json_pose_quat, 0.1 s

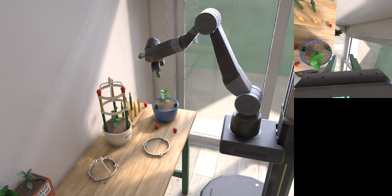R 591 -211 278, 0 -41 -91, 18 -90 40, 43. Base. Camera 110 1185 988, 33 -79 -52, -94 -34 -7
{"arm": {"position": [0.591, -0.211, 0.278], "rotation": [0.209, 0.974, 0.087, -0.016], "gripper": 0.043}, "base": [0.000, 0.000, 0.000]}

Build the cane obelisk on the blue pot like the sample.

{"arm": {"position": [0.627, -0.196, 0.269], "rotation": [0.134, 0.988, 0.023, 0.068]}}
